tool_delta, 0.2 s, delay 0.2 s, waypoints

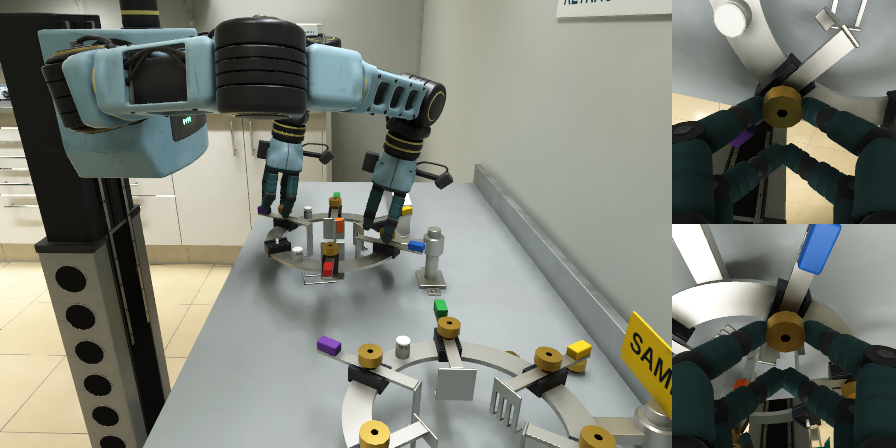R 71 318 738, -23 97 5, -20 0 -98, 18, tips 19 -16 130, 19 18 131, -19 4 126, -19 -6 126. L -118 320 845, -21 98 -2, 21 2 -98, 18, tips 19 16 130, 19 -18 131, -19 -5 126, -19 4 126. Base. Camera 452, 0 39 92, 100 0 0

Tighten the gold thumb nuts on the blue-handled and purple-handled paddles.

R504487499525500602485t500525487i500461477m500477485r500524484 L509484499526502621485t500468481i499548460m500533472r500467472 B500500500
